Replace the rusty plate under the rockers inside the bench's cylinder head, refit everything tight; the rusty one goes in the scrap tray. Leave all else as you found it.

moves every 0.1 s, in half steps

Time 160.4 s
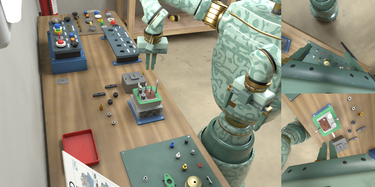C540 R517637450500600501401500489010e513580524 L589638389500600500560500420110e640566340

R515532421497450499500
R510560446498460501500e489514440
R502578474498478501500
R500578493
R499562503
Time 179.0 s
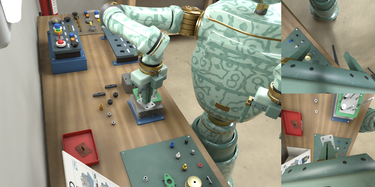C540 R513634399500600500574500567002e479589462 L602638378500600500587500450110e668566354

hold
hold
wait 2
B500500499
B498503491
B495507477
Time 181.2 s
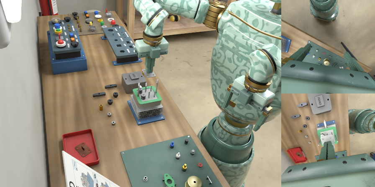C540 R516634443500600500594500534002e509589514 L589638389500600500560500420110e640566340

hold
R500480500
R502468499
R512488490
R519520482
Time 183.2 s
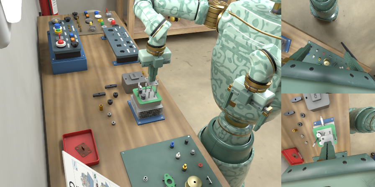C540 R519642439500600500594500534002e508593511 L589638389500600500560500420110e640566340

R501510502
R501510502
R500510500
R500510500
R503510501
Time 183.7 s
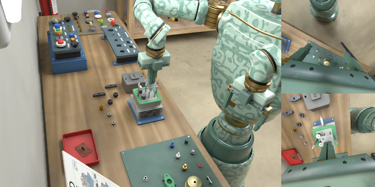C540 R519645439500600500594500534002e508595511 L589638389500600500560500420110e640566340

R503512501
R501512502
R500510500
R500510500
R500510500
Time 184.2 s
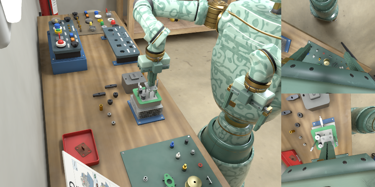C540 R519648440500600500594500534002e508597511 L589638389500600500560500420110e640566340

R501510502
R503510501
R503510501
R500506500
R499502498
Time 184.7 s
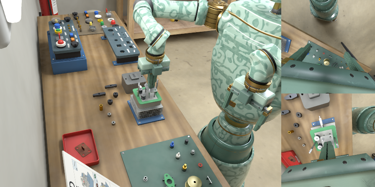C540 R519650440500600500594500534002e508598511 L589638389500600500560500420110e640566340

hold
R502504499
hold
R503504501
hold
R502504503
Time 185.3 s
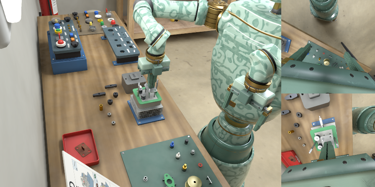C540 R519650440499600500594501534002e508598511 L589638389500600500560500420110e640566340

R499504503
R498504501
R499500498
R501500497
R502504499
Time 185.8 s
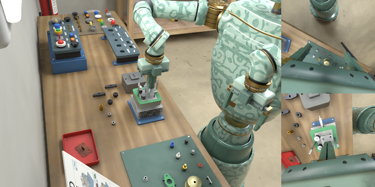C540 R519651440500600500594500534002e508599511 L589638389500600500560500420110e640566340

R503508501
R503510501
R501510502
R500512500
R500512500
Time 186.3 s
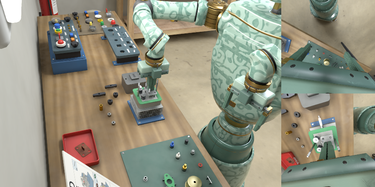C540 R519654440500600500594500534002e508600511 L589638389500600500560500420110e640566340

R500510500
R503510501
R503510501
R501510502
R500510500
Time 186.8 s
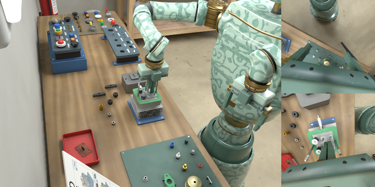C540 R519657440500600500594500534002e508602511 L589638389500600500560500420110e640566340

R500510500
R502510499
R503508501
hold
hold
R500498500
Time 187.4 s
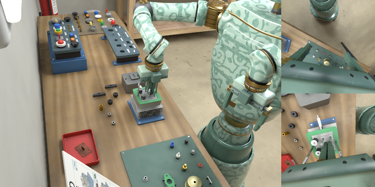C540 R519659440500600500594500534002e508603511 L589638389500600500560500420110e640566340

hold
hold
hold
R503500501500500500510
R503500501500500500508
hold
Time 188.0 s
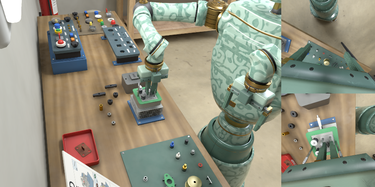C540 R519659440500600500594500534010e508603511 L589638389500600500560500420110e640566340

R500488500
R500474500
R500456500
R500440500
R501430502500498500500
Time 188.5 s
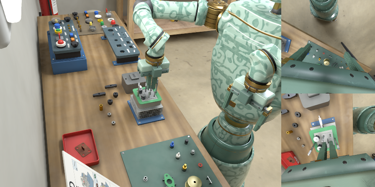C540 R519650439500600500594500534010e508599511 L589638389500600500560500420110e640566340

R501428502500494500522
R497440524502478499500
R491458559502460499500
R486478588500448500500
R486490603499444498500
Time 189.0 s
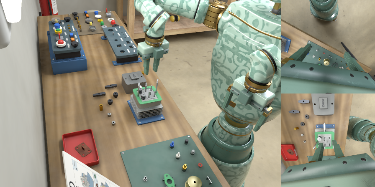C540 R517637450500600500583501556032e510591522 L589638389500600500560500420110e640566340

R486500605501444497500
R486508605502444499500
R487518604502444499500
R492528604500444500500
R495538601500444500500
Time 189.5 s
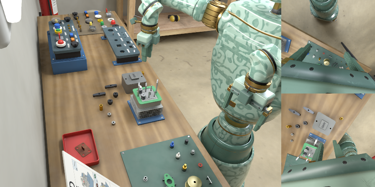C540 R513640477500600499545501590032e521593549 L589638389500600500560500420110e641566340

R496544599502444499500
R496552592502444499500
R496562582500444500500
R498574562500444500500
R500584536500444500500
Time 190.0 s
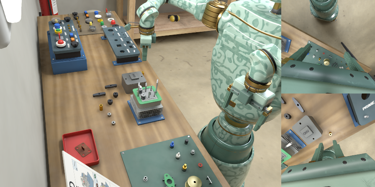C540 R512656499500600499495501600032e538600567 L589638389500600500560500420110e640566340

R500574514500450500500
R501554504501462502500
R500532500501476502500
R503518501500490500500
R500506500
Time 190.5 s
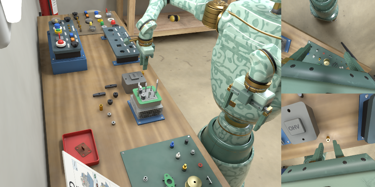C540 R512669501500600500466500594032e538601567 L589638389500600500560500420110e640566340

hold
hold
R500502500500500500495
R500516500
R500532500
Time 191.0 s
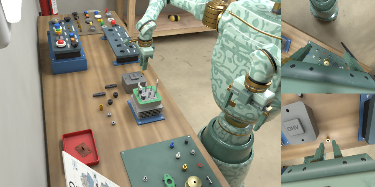C540 R512670501500600500466500594027e538601567 L589638389500600500560500420110e640566340

R503536501
R503530501
R501522502
R500516500
R500512500
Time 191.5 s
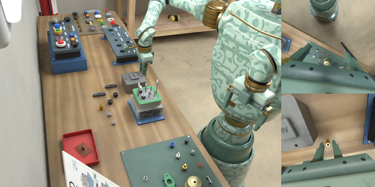C540 R512678501500600500466500594027e536601566 L589638389500600500560500420110e640566340

R500508500
hold
hold
R503500501500500500474
hold
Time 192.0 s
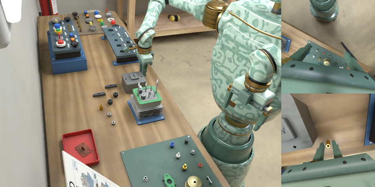C540 R512679501500600500466500594013e536601566 L589638389500600500560500420110e640566340

hold
R500500500
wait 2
R500480500
R500458500
R499432496
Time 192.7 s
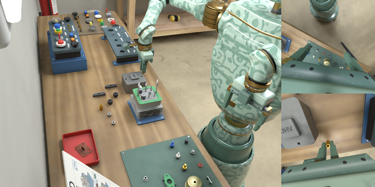C540 R512674501500600500466500594013e537601566 L589638389500600500560500420110e640566340

R501414487
R502406467500500500500
R504408447
R502412431
R504418423e438474438
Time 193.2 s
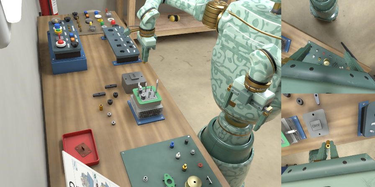C540 R512652491500600500466500594013e531599561 L589638389500600500560500420110e640566340

R505422417e438464428
R505426417e442458423
R506438412
R508450404
R510468395
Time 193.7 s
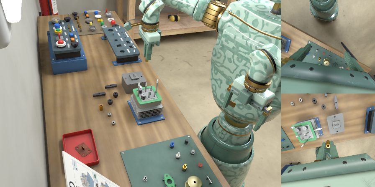C540 R514634466501600500466500594013e517589540 L589638389500600500560500420110e640566340

R509486391499500503500
R511498390
R509504391
R509516401
R508532418
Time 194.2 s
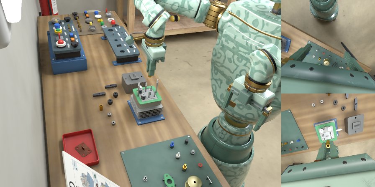C540 R517635438500600501466499594013e509586512 L589638389500600500560500420110e640566340

R505540453
R502540484
R498530501
R499518503
hold
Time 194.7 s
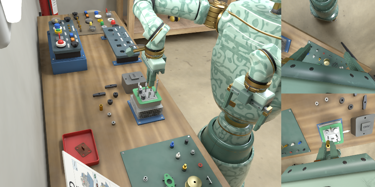C540 R517642434500600500466500594013e508590506 L589638389500600500560500420110e640566340

hold
hold
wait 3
R501502502
R501504502
R501508502
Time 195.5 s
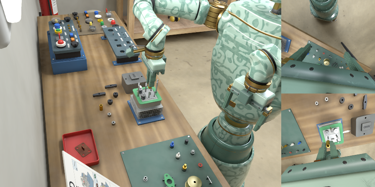C540 R517643434500600500466500594013e508591506 L589638389500600500560500420110e640566340

R501510502
R501510502
R500510500
R500512500
R500512500
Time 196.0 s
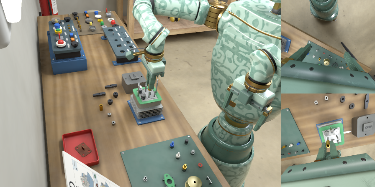C540 R517646434500600500466500594013e508592506 L589638389500600500560500420110e640566340

R500510500
R500508500
R500506500
R500504500
hold
R502502499
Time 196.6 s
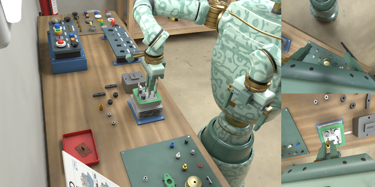C540 R517648434500600500466500594013e508593506 L589638389500600500560500420110e640566340

hold
R501502502
hold
R499504503
R498504501
hold
R500508500
R500514500
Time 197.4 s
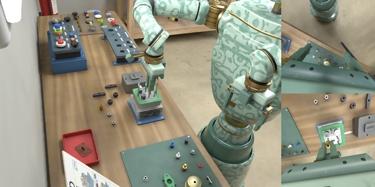C540 R517648434500600500466500594013e508594506 L589638389500600500560500420110e640566340

R500518500
R500500500
hold
hold
hold
